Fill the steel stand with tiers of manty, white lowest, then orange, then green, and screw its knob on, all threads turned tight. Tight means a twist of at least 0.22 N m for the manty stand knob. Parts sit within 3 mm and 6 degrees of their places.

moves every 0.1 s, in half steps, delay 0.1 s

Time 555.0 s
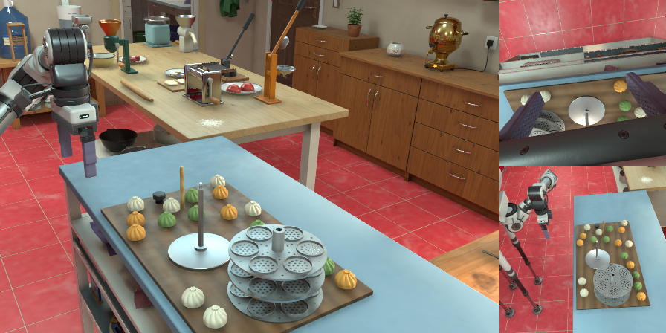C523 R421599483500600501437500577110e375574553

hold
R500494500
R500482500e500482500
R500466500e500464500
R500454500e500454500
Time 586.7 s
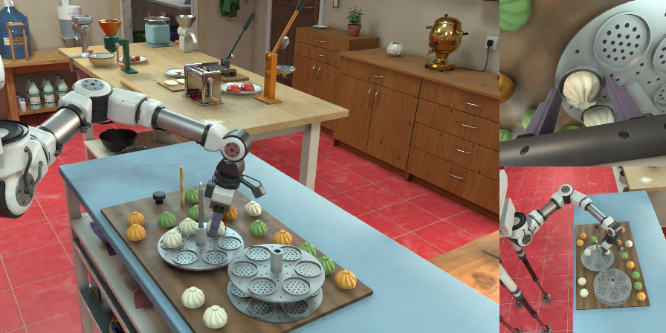C523 R485661532479598502490500400060e411585545

R513450520
R528446544501500498500
R545460567500498496500
R559484586499492490500
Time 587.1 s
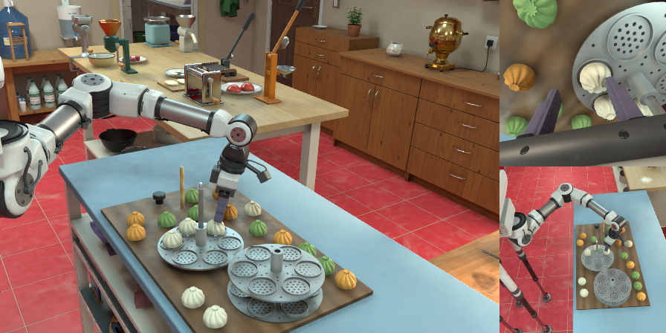C523 R490652538480598502490500400060e412582544

R564504593499488483500
R565514594500488478500
R565516592500488478500
R553514577502490482500
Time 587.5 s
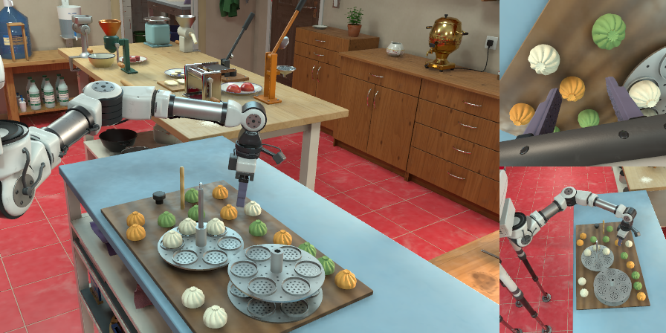C523 R503652558492600500498500400060e418586543

R538510555501492487500
R521504530
hold
hold
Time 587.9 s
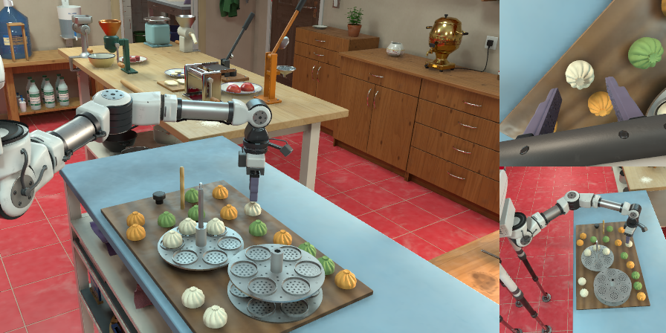C523 R509653568500600499503499400060e424591542

hold
R500530504
R500558507
R501564503
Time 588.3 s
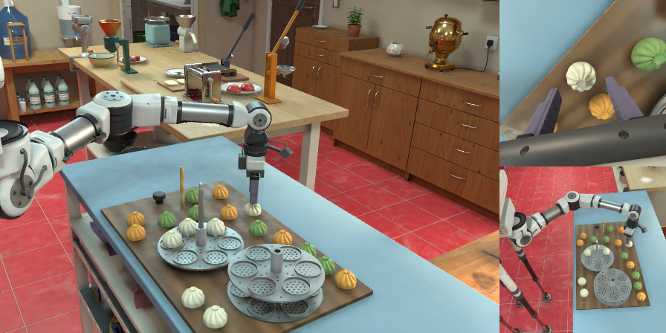C523 R509657568500600500503500400060e424592542

R500548500
R500526500501500498500
hold
hold
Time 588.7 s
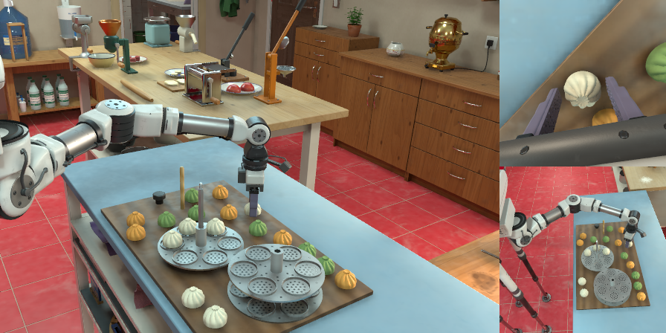C523 R509666569500600500503500400060e424597542

R500500500500500500484
hold
R500502500
hold
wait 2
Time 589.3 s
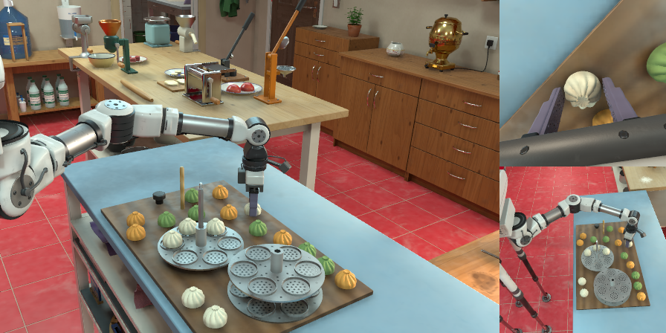C523 R509666569500600500503500400047e424597542

hold
hold
R498466489
R492436471
R480430435
